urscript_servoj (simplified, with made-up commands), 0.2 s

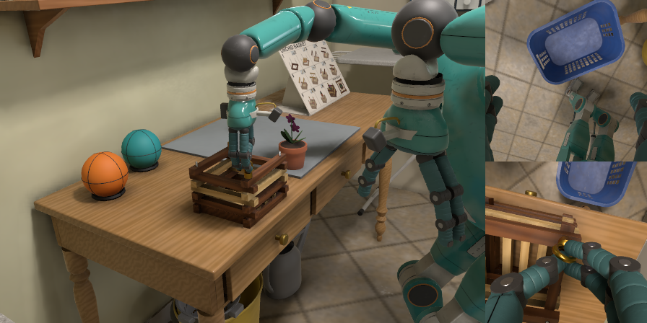R joints 129 16 -95 53 112 -82 -15, 553 106 151, 1 -1 -100, 24 97 -1, 0, tips 0 -5 145, 12 6 147, -12 4 146. L joints 122 128 -87 131 -71 92 -27, 310 424 218, 0 0 -100, 56 -83 0, 126, tips 0 75 145, 12 -74 147, -12 -74 147. Torso joints 397. Base. Camera 477 954 514, 9 -92 -39, -100 -7 -5
right: servoj([2.2601, 0.2782, -1.6503, 0.9246, 1.9573, -1.4339, -0.2609])
right: rq_move(255)
right: set_thumb([0.000, -0.005, 0.145])
right: set_index([0.012, 0.006, 0.147])
right: set_middle([-0.012, 0.004, 0.146])
left: servoj([2.1285, 2.2307, -1.5141, 2.2827, -1.2391, 1.6119, -0.4672])
left: rq_move(0)
left: set_thumb([0.000, 0.075, 0.145])
left: set_index([0.012, -0.074, 0.147])
left: set_middle([-0.012, -0.074, 0.147])
set_torso([0.397])
set_base([0.000, 0.000, 0.0000])

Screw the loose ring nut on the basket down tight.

right: servoj([2.2727, 0.2931, -1.6735, 0.9545, 1.9748, -1.4181, 0.2453])
right: set_thumb([0.000, 0.000, 0.143])
right: set_index([0.012, 0.001, 0.145])
right: set_middle([-0.012, 0.001, 0.145])
left: servoj([2.1309, 2.2324, -1.5108, 2.2826, -1.2370, 1.6149, -0.4670])
set_base([0.000, 0.000, -0.0001])
